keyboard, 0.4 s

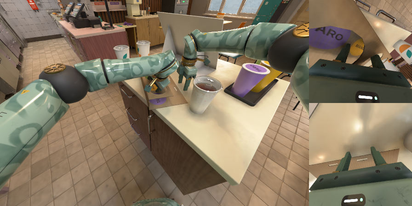R 158 335 475, 0 100 1, 24 1 -97, 60. L -6 328 461, -21 82 54, -65 -53 55, 59. Base. Camera 362, 0 71 70, 100 0 0

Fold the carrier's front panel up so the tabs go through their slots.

R> f2 w1 L> x1
